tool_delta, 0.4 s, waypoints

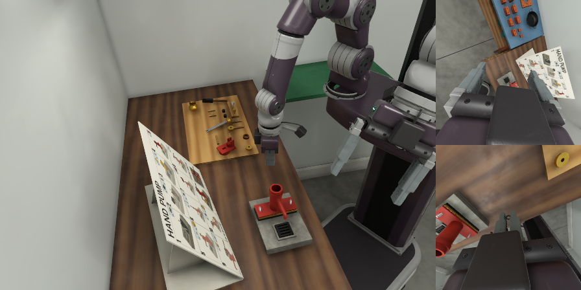R 105 726 749, 2 100 3, 15 -3 99, 11. L 209 412 363, -42 86 -28, -86 -29 41, 94. Base. Camera 815, -5 66 75, 100 8 0

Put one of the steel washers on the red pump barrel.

R448400484502501514489 L500500500500500500500 B500500500
